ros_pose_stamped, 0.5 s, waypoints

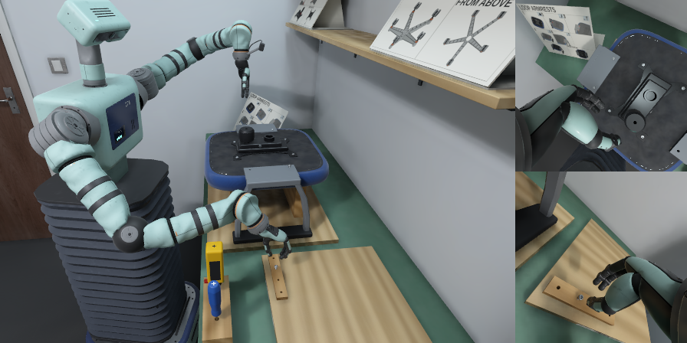R 595 -200 90, 0 -1 -100, 100 -1 0, 21, tips 12 22 104, 20 56 106, 6 56 106. L 440 269 453, 6 -67 -74, 7 -73 68, 52, tips 12 -7 104, 18 -72 105, 3 -71 105. Base. Camera 615 -918 767, -9 87 -48, 99 11 0
right_pose: {position: {x: 0.5946, y: -0.2003, z: 0.0897}, orientation: {x: 0.712, y: 0.703, z: -0.002, w: 0.002}}
right_gripper: {position: 0.0208}
right_thumb: {thumb_x: 0.0123, thumb_y: 0.0224, thumb_z: 0.1042}
right_index: {index_x: 0.0202, index_y: 0.0556, index_z: 0.1056}
right_middle: {middle_x: 0.0056, middle_y: 0.0559, middle_z: 0.1055}
left_pose: {position: {x: 0.4401, y: 0.2691, z: 0.4525}, orientation: {x: 0.931, y: 0.042, z: 0.016, w: 0.363}}
left_gripper: {position: 0.0517}
left_thumb: {thumb_x: 0.0125, thumb_y: -0.0071, thumb_z: 0.1042}
left_index: {index_x: 0.0180, index_y: -0.0717, index_z: 0.1052}
left_middle: {middle_x: 0.0030, middle_y: -0.0711, middle_z: 0.1050}
base: {forward: 0.0000, left: 0.0000, turn_left: 0.000}

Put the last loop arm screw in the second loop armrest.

right_pose: {position: {x: 0.5941, y: -0.2007, z: 0.0406}, orientation: {x: 0.712, y: 0.703, z: 0.001, w: 0.000}}
right_gripper: {position: 0.0204}
right_thumb: {thumb_x: 0.0125, thumb_y: 0.0223, thumb_z: 0.1050}
right_index: {index_x: 0.0201, index_y: 0.0557, index_z: 0.1052}
left_gripper: {position: 0.0516}
left_thumb: {thumb_x: 0.0124, thumb_y: -0.0072, thumb_z: 0.1043}
left_index: {index_x: 0.0184, index_y: -0.0721, index_z: 0.1049}
base: {forward: 0.0000, left: 0.0001, turn_left: 0.000}
